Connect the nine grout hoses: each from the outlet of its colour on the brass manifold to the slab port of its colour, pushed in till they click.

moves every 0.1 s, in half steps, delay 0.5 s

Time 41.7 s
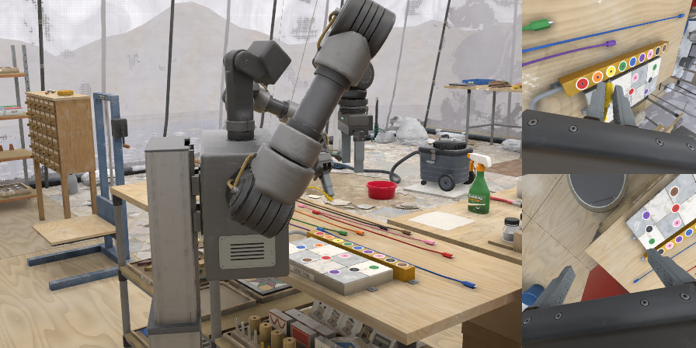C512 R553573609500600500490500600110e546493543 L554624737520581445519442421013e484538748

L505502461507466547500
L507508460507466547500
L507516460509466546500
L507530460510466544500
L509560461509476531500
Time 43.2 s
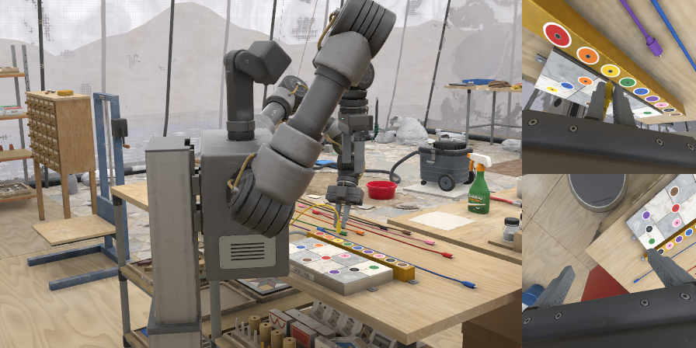C512 R553573609500600500490500600110e546493543 L558645714478585452590499457013e522542742

L500518500
L500514500
L499512498
L499514498
L502518499
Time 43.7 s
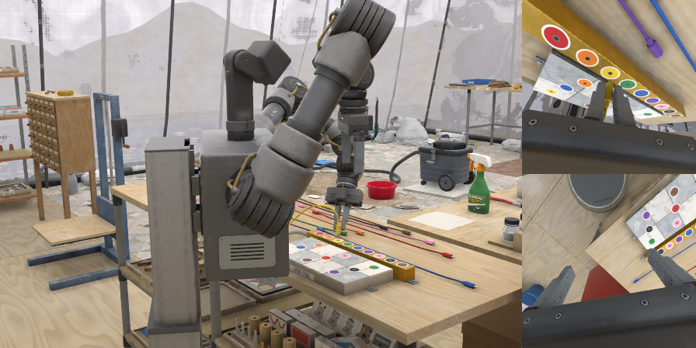C512 R553573609500600500490500600110e546493543 L558645714478585453590499457013e522542743

L500526500
L500530500
L500534500
L500532500
L500526500
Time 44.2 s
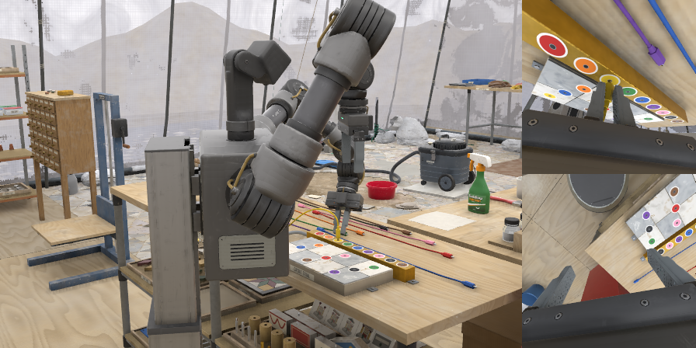C512 R553573609500600500490500600110e546493543 L558649714477585452590500457013e524544742

L500518500
L500508500
L500502500
L500498500
L500496500
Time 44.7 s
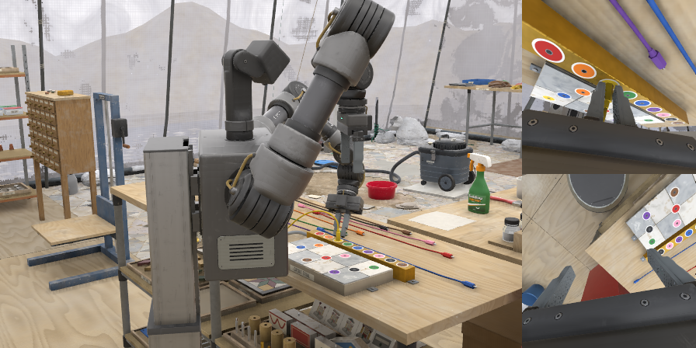C512 R552573609500600500490500600110e547493543 L558651714476584451590500456013e526546742

hold
hold
L502496499500500500511
hold
hold
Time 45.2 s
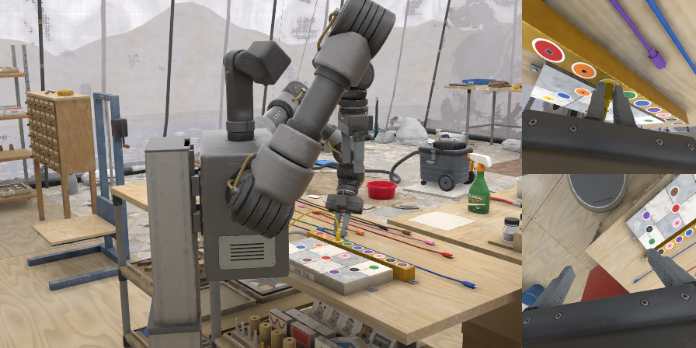C512 R553573609500600500490500600110e546493543 L558651714477584452590500456013e525546742

hold
L499496503
L508466518
L516434537
L522418545
L517426540
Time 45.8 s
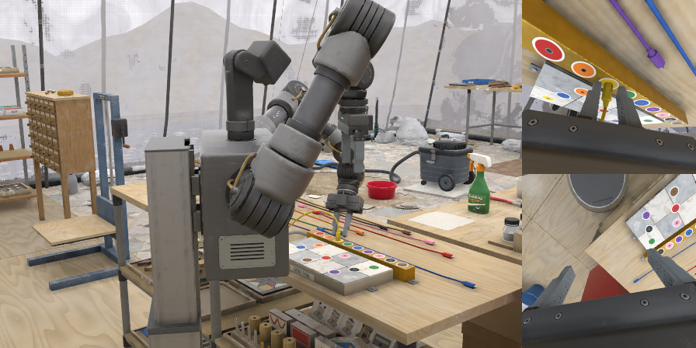C512 R553573609500600500490500600110e546493543 L559650714477585452590500456024e525545742

L513454525
L507480510
hold
hold
hold
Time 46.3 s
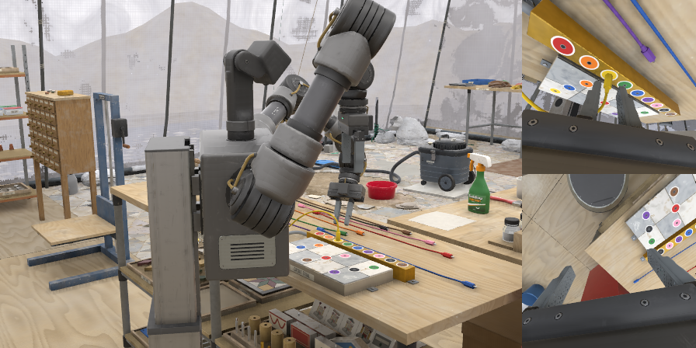C512 R553573609500600500490500600110e546493543 L561640720477585452590499457024e523539741

hold
hold
L499500498
hold
hold
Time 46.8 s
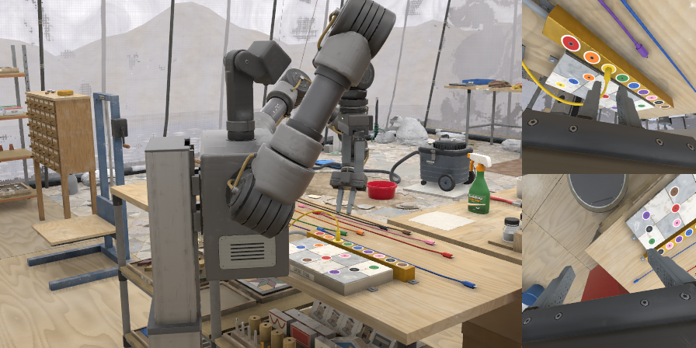C512 R553573609500600500490500600110e546493543 L563634723477585452590500457024e524536739

hold
R499494498e500494500 L499494498e497496503
R500484500e500482500 L500484500e497486503
R500470500e500468500 L500470500e498470501
R500458500e500458500 L500458500e500458500
R499446498e497452499 L499446498e497448499
R499440498e495448498 L499440498e497444497
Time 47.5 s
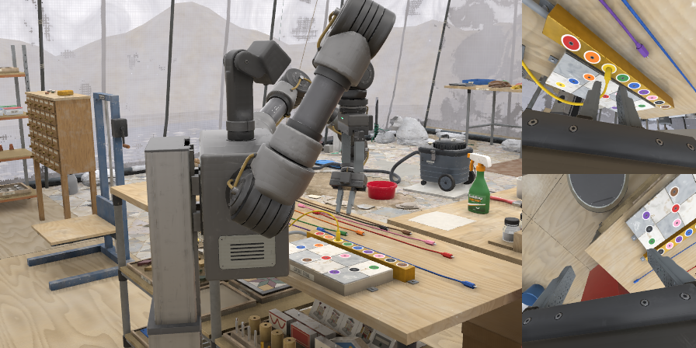C512 R553573609500600500490500600110e546493543 L562634723477585452590500456024e524536739

R499444498e496450500 L499446498e497448499
R500450500e498452501 L500452500e500452500
R500454500e500454500 L500454500e500454500
R500454500e500454500 L501452502e498452501
R500456500e502454499 L500454500e500454500
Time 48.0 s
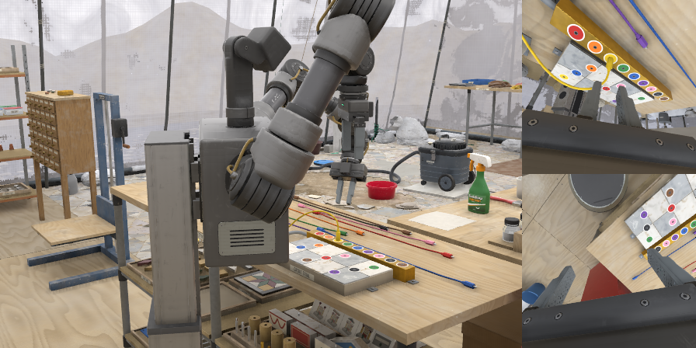C512 R553564609500600500490500600110e546485543 L562625723477585452590500457024e524529739

R499456498e502454499 L499456498e500454500
R499454498e500454500 L499454498e500454500
R500452500e500454500 L500452500e498454501
R500454500e500454500 L500454500e498454501
R500454500e500454500 L500454500e500452500
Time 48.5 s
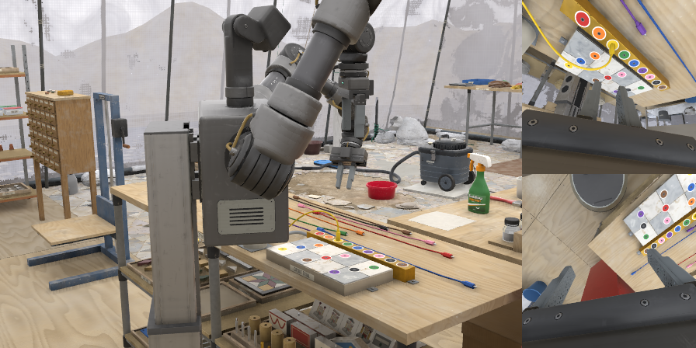C512 R553551609500600500490500600110e545471543 L562612723477585452590500457024e523514739

R499454498e500454500 L500454500e500452500
R500454500e500454500 L502454499e500454500
R499456498e500454500 L499456498e500456500
R500458500e503456501 L499458498e501456502
R500464500e507458501 L500464500e502460504
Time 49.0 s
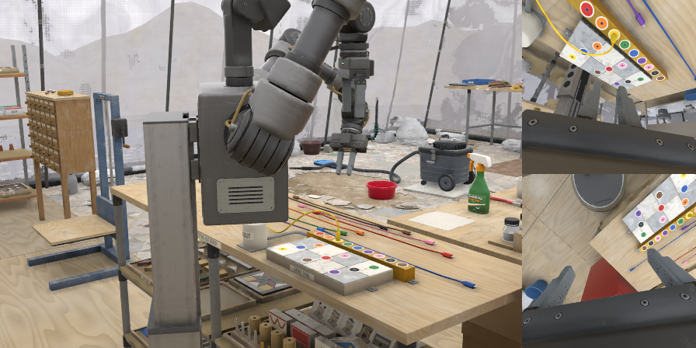C512 R553541609500600500490500600110e545462543 L562602723477585452590500457024e523505739

R500476500e508470503 L500476500e502472504
hold
hold
hold
hold
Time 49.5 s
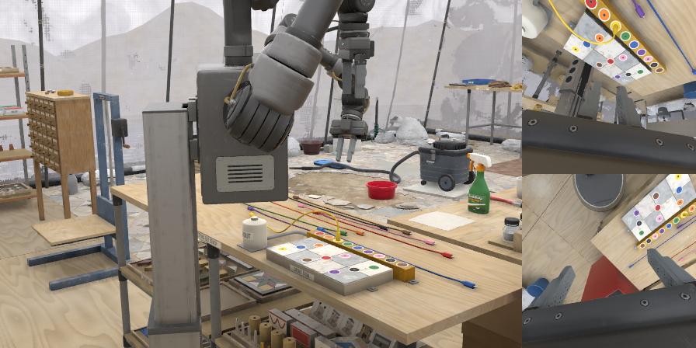C512 R553530609500600500490500600110e546451543 L562591723477585452590500456024e523494739

hold
L476514530507496497500
L454532561517492493500
L436546584528484488500
L436546589537480484500
L435544591542476482500
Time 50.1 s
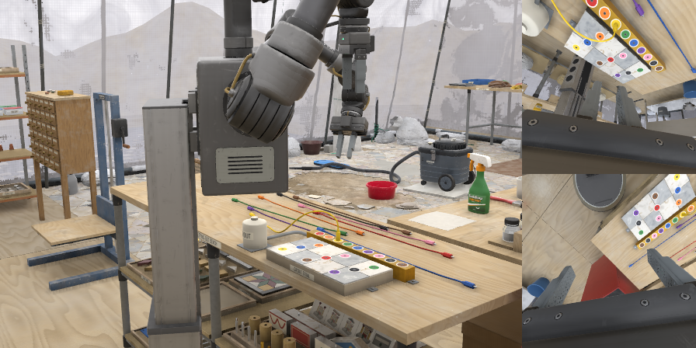C512 R553528609500600500490500600110e547448543 L562589723477585452590500457024e524491739

L439540587544476481500
L444540583544474481500e394520522
L446540582544472481500e412516512
L445538585545470483500e430506504
L441538586545470487500e450500500
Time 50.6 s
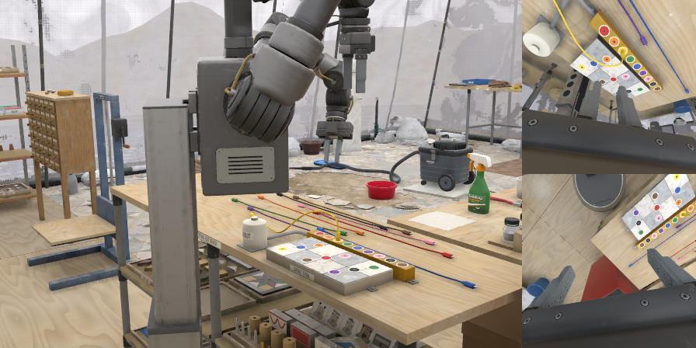C512 R553528609500600500490500600110e547448543 L553596737487593464594500465024e510493745

L438536588546470491500
L435536587546468495500
L433536588546468500500
L432538586544468505500
L433542583543468510500
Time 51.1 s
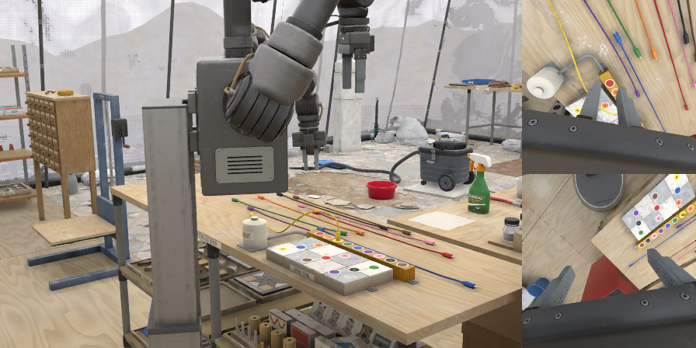C512 R553528609500600500490500600110e547448543 L539606757507600499599493485024e486498750

L434546580543468514500
L437556575543468519500
L439562572544468520500
L442568567542470521500
L444574561542472521500
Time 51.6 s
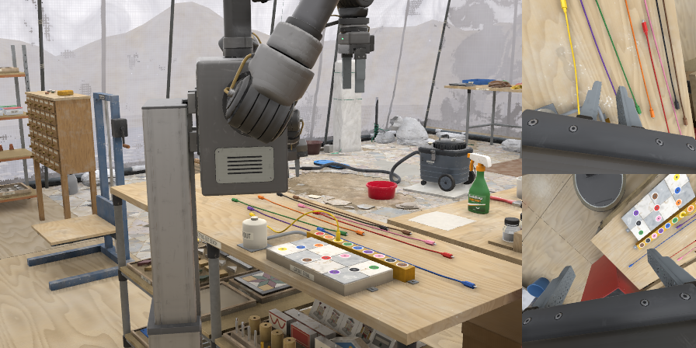C512 R553528609500600500490500600110e547448543 L522617780504592540599491510024e483504752

L446580556540474522500
L447586549537476521500
L454582544526484515500
L463570536514492507500
L478540525
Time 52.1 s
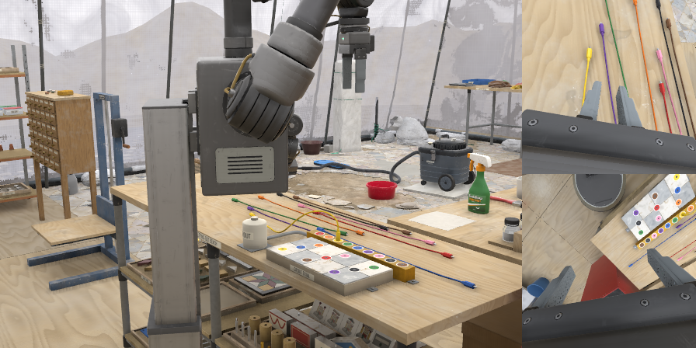C512 R553528609500600500490500600110e547448543 L509629796481574564595497531024e482530756

L489516509
hold
hold
hold
L483508521500504500500
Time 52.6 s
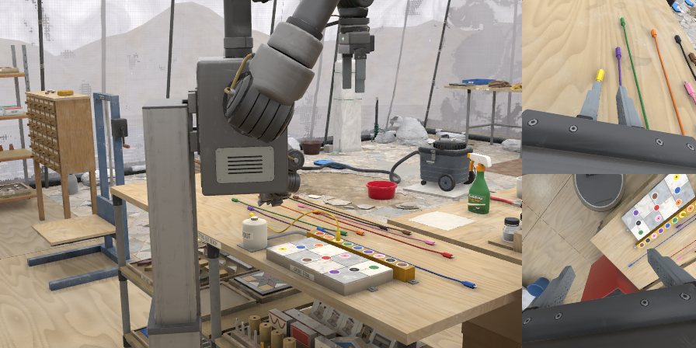C512 R553528609500600500490500600110e547448543 L498648808461553575589500546024e482562750

L463518540500506500500
L449534553500508500500
L454546550500508500500
L470544532
L488532514
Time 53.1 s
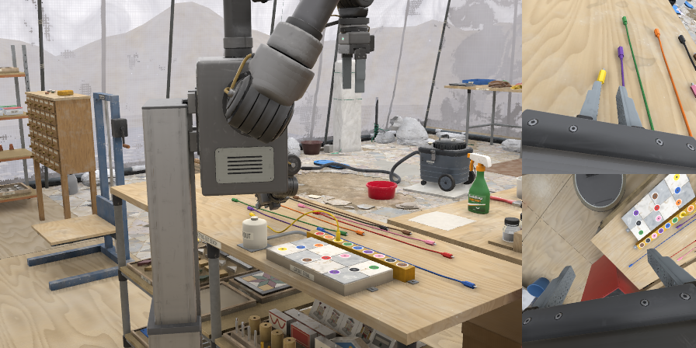C512 R553528609500600500490500600110e547448543 L497651810462553576589500546024e482563749

L501518502
L501510497
hold
hold
L500500500500500500476
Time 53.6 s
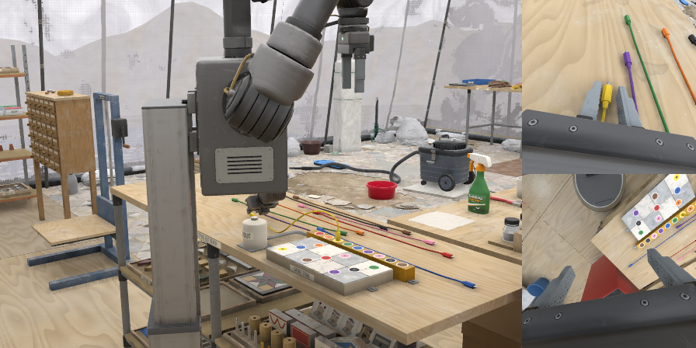C512 R552528609500600500490500600110e547448543 L488659820465553577591500541024e480566748

hold
hold
hold
hold
hold
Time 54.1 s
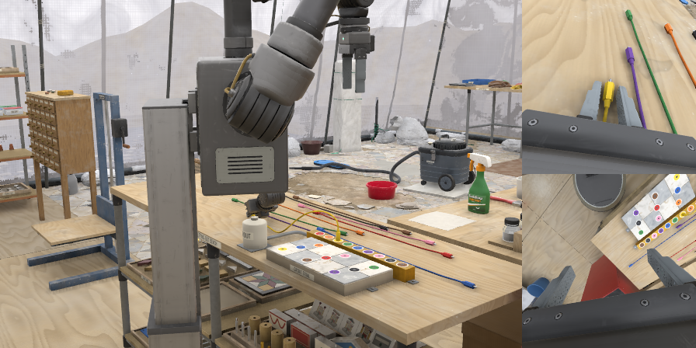C512 R553528609500600500490500600110e547448543 L488661820465553578591500541024e481568747

L499496498
L499482498
L500462500
L500440500
L500430500
L500448500
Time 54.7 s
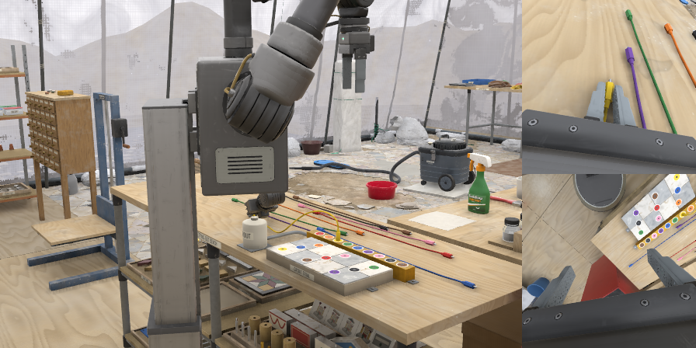C512 R553528609500600500490500600110e547448543 L488661820465553578591500541013e481568747

L500476500
hold
hold
hold
hold
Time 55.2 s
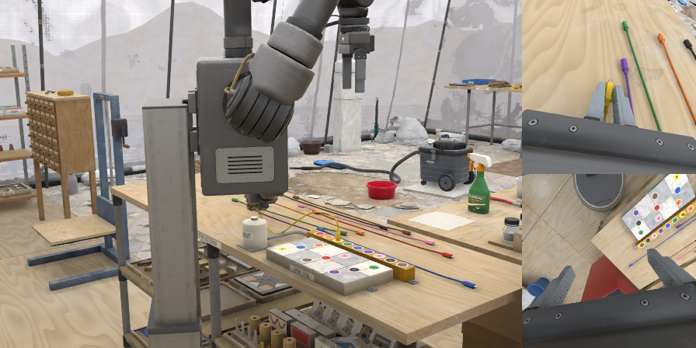C512 R553528609500600500490500600110e547448543 L488652820465553578591500541013e479559751

L505472467490502502500
L514446435480504504500
L520426411468506507500
L519426403460508508500
L521426402455508511500
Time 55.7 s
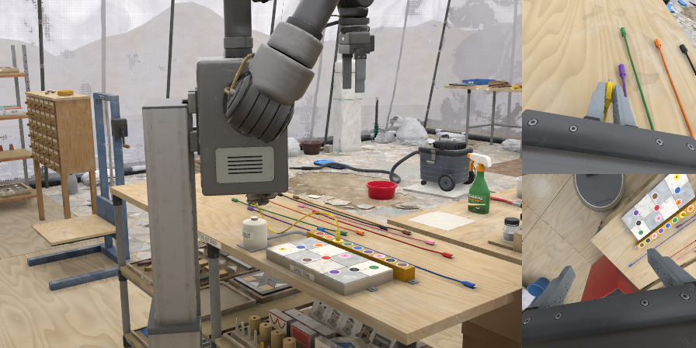C512 R553528609500600500490500600110e547448543 L488649820465553578591500541013e479556751

L518428401452510510500
L519438398449512509500
L518448396449512509500
L522460388449514507500
L523472386448516505500
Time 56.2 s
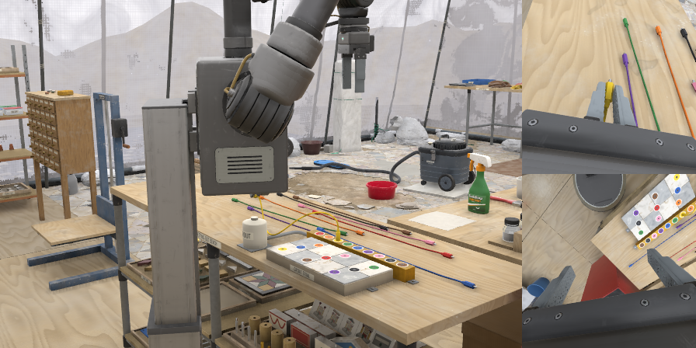C512 R553528609500600500490500600110e547448543 L491637806466564569593510536013e480539755

L524484383447516503500e493462494
L524492383446516501500
L526498384447518499500
L526502382446518497500
L527502380448518496500
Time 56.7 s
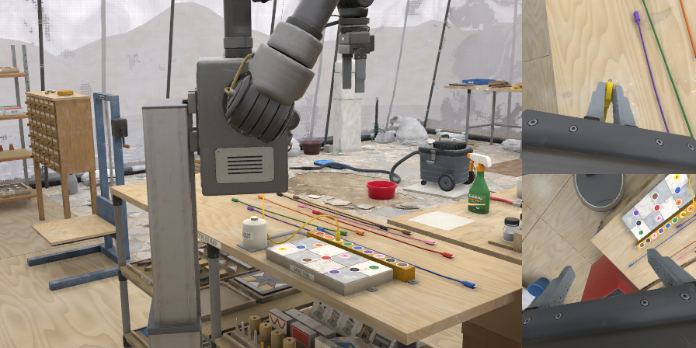C512 R553528609500600500490500600110e547448543 L496623778467586540594529516013e485512754

L526500378449518494500
L528498377449518494500
L529498374450518491500
L530498372452518490500
L529502370453516487500
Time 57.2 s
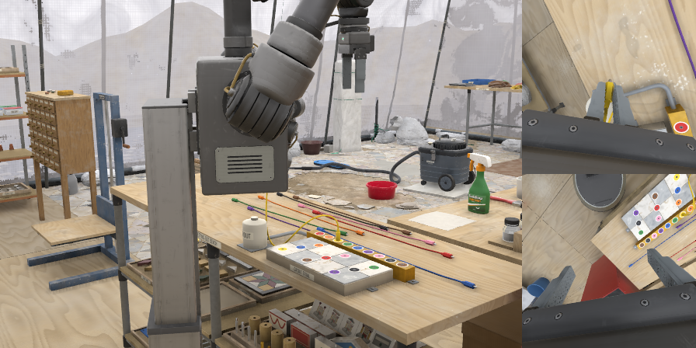C512 R553528609500600500490500600110e547447543 L501621754469595509595531492013e483509754

L529516370456514489500
L526536378460514489500
L521572406473508492500
L515600439485504496500
L507606471
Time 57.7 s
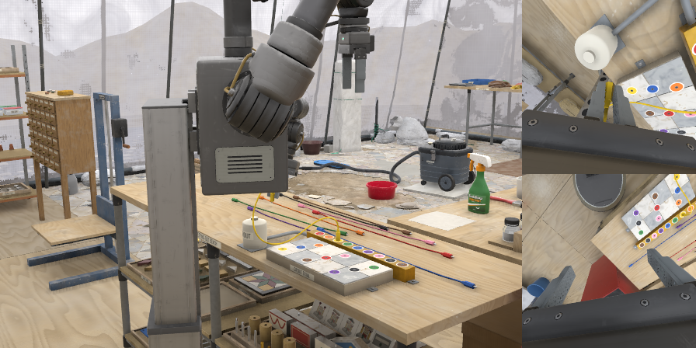C512 R553528609500600500490500600110e547447543 L507621725473593475593518467013e482515755

L502590488
L499552498
L499522498
hold
hold
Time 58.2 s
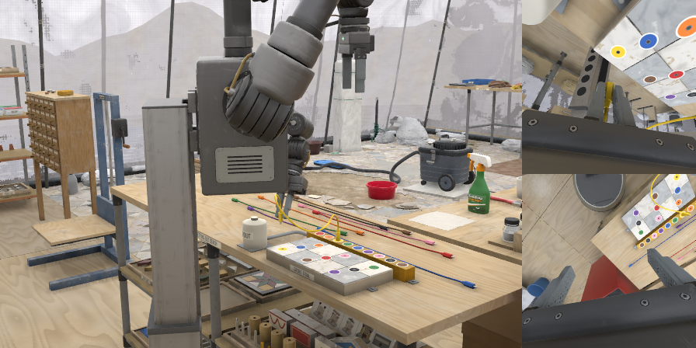C512 R553528609500600500490500600110e547447543 L513633700476585453590501456013e483541755

hold
hold
hold
L501498502
hold
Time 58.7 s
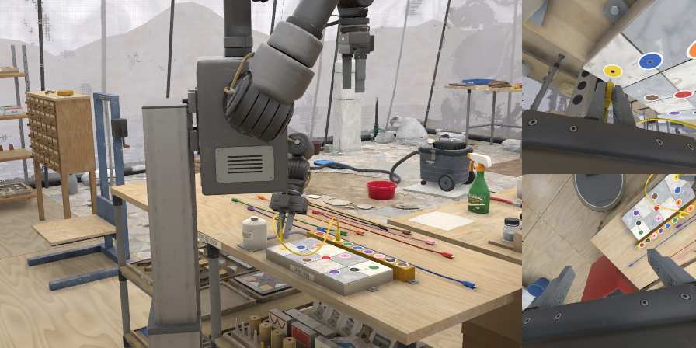C512 R553528609500600500490500600110e547447543 L513645698477585453590500456013e483553752

hold
hold
hold
hold
L502512499
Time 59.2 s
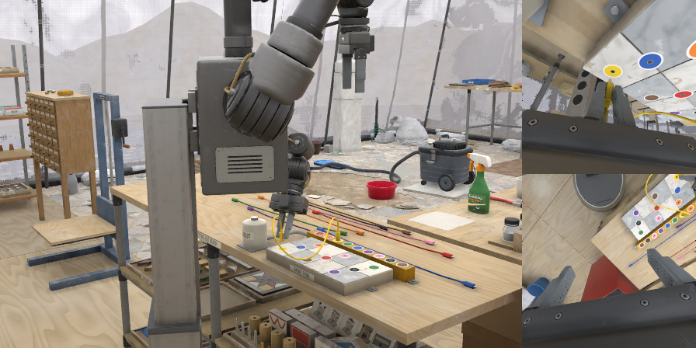C512 R553528609500600500490500600110e547447543 L513645698477585453590500456013e483553752

L504520498502500499500
L504522498
L503516501
L500514500
L499516498
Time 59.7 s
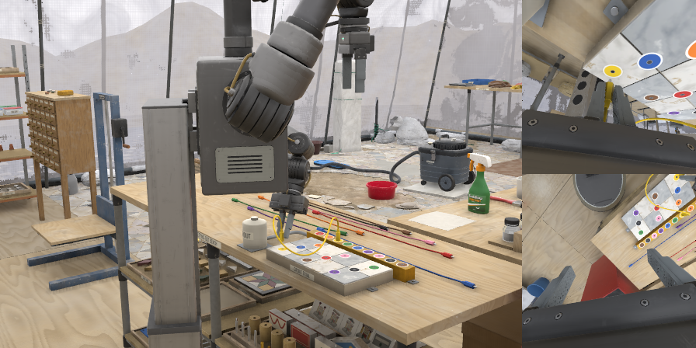C512 R553528609500600500490500600110e547447543 L513645698477585453590500456013e483553752

L500520500
L500526500
L500530500
L500534500
L500530500
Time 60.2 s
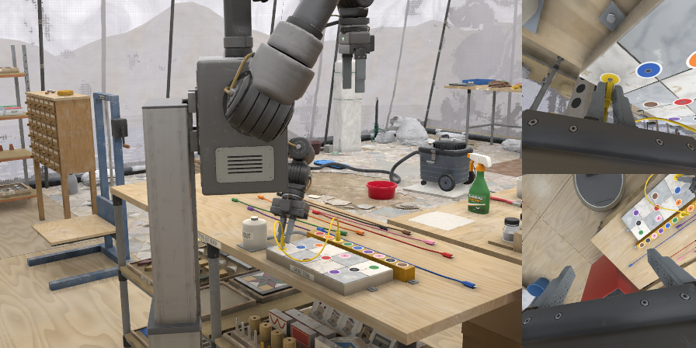C512 R553528609500600500490500600110e547447543 L514650698477585453590500456013e483557751

L500528500
L500518500
L500510500
L500504500
L500498500
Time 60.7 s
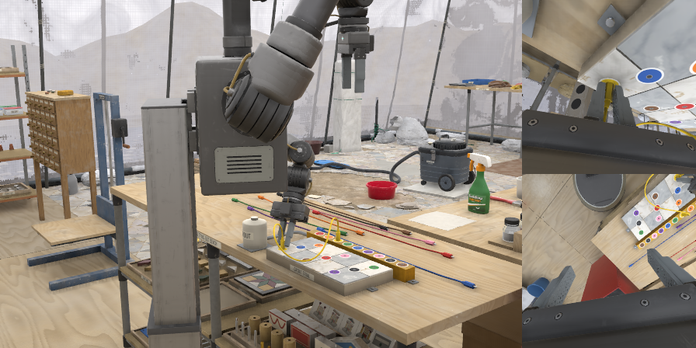C512 R552528608500600500490500600110e547447543 L513652698476585453590500456013e483559750

hold
hold
L500498500500500500511
hold
hold
